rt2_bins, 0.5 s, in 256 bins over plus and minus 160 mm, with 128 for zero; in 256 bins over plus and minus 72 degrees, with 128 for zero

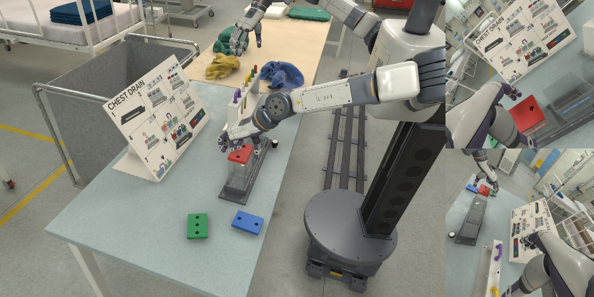R 575 -62 301, 0 0 -100, 61 80 0, 96, tips 15 -12 123, 21 106 124, 4 106 125, -13 107 122, -28 104 102. L 559 355 150, 1 -1 -100, -98 22 -2, 87, tips 15 5 124, 24 -97 126, 7 -97 125, -10 -42 61, -22 -40 55. Camera 515 1048 724, 11 -77 -63, -99 -14 0

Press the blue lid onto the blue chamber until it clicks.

0 128 128 128 128 128 128 0 128 128 128 128 128 128 128 128 128 128 128 128 128 128 128 128 129 149 128 128 129 38 128 126 128 128 128 128 128 129 128 128 128 130 128 129 131
